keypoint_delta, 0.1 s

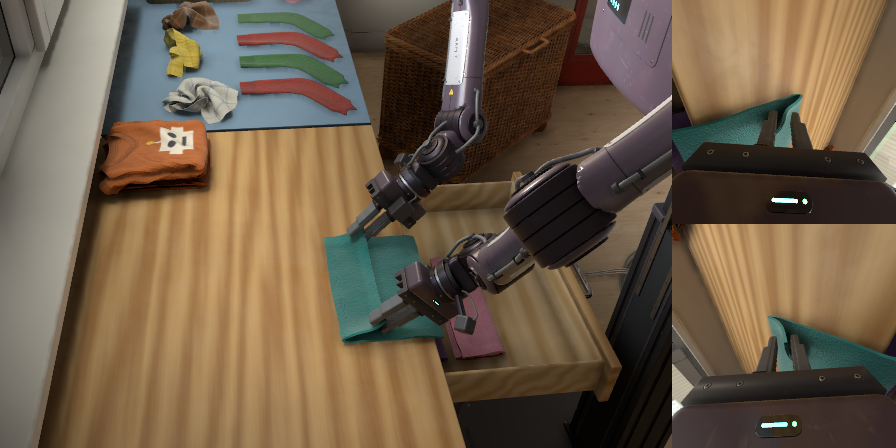R 66 922 1057, -70 68 -24, 68 73 9, 18. L 100 922 838, -73 68 0, -68 -73 -9, 19. Base. Camera 1717, 2 65 76, 100 -3 0

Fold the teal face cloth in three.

R507498502500500500500500500 L507498501496497500502504500 B500500500
